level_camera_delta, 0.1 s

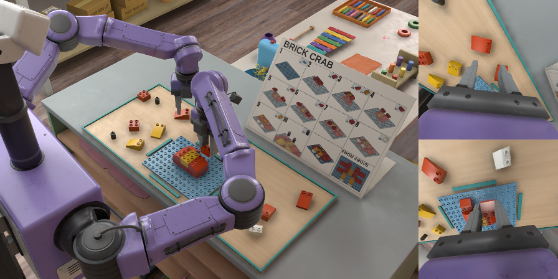R 1 924 953, 0 100 0, 72 0 -69, 30. L -63 935 1131, 0 100 0, 100 0 -3, 46. Base. Camera 1004, 0 68 73, 100 0 0

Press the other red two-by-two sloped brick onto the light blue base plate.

R500508500500500500470 L500500500
